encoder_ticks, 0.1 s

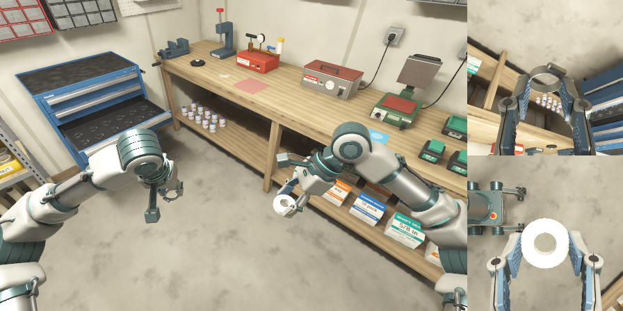R joints 107 45 -69 100 117 -94 151, 466 -134 1123, -1 44 -90, 100 3 0, 51. L joints 108 39 -68 106 89 -109 66, 502 167 1125, 35 1 -94, -1 100 0, 34. Torso joints 285. Base. Head 0 42. Camera 130 -1 1594, 74 0 -68, 0 -100 0
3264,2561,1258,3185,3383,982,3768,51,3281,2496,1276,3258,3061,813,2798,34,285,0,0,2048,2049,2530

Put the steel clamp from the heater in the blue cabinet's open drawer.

3264,2563,1259,3189,3384,983,3770,41,3282,2496,1277,3261,3062,812,2801,26,285,37,6,2064,2049,2530
